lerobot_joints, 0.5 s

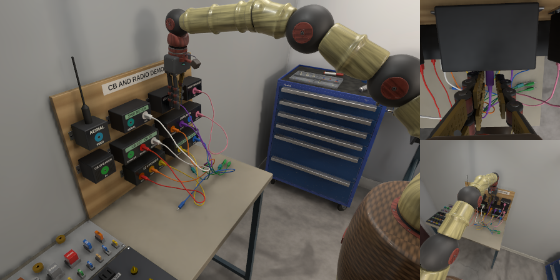R joints -5 53 4 42 1 77 -1, 862 84 334, 8 2 -100, 11 -99 -1, 17. Torso joints 328. Camera 159 736 743, 55 -66 -52, -77 -64 1
{"j1.pos": -5.5, "j2.pos": 52.6, "j3.pos": 3.8, "j4.pos": 41.6, "j5.pos": 0.6, "j6.pos": 76.6, "j7.pos": -1.2, "grip.pos": 13, "t1.pos": 328.0}

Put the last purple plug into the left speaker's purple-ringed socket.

{"j1.pos": -5.5, "j2.pos": 52.5, "j3.pos": 3.8, "j4.pos": 41.7, "j5.pos": 0.6, "j6.pos": 76.8, "j7.pos": -1.2, "grip.pos": 13, "t1.pos": 328.3}
